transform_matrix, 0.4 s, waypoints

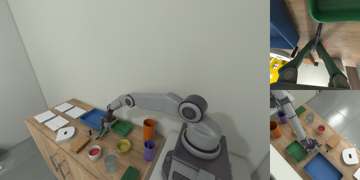R 571 -14 18, 19 38 -91, -94 34 -5, 8. Camera 48 381 659, 47 -77 -43, -85 -52 0
matrix: -0.292 -0.938 0.189 0.571 -0.858 0.344 0.381 -0.014 -0.422 -0.051 -0.905 0.018; gripper: 0.008

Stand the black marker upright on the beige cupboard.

matrix: -0.268 -0.948 0.171 0.571 -0.886 0.313 0.342 -0.010 -0.378 -0.060 -0.924 0.031
